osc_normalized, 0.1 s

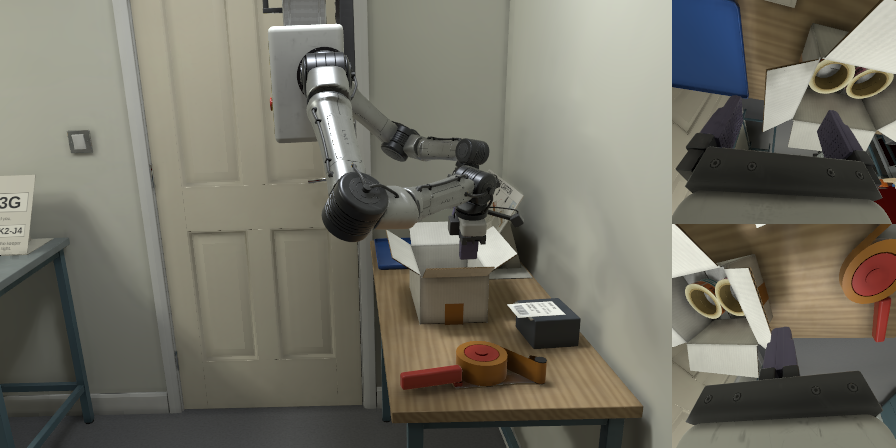R 349 -319 234, 2 21 -98, -8 -98 -21, 0. L 424 80 235, -25 2 -97, -7 -100 -1, 94. Base. Camera -4 -1539 680, 4 96 -28, 100 -5 -4

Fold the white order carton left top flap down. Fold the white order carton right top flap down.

[0.000, 0.000, 0.000, 0.000, 0.000, 0.000, 1.00, 0.000, 0.000, 0.000, 0.000, 0.000, 0.000, -0.99, -0.003, 0.000, -0.001]
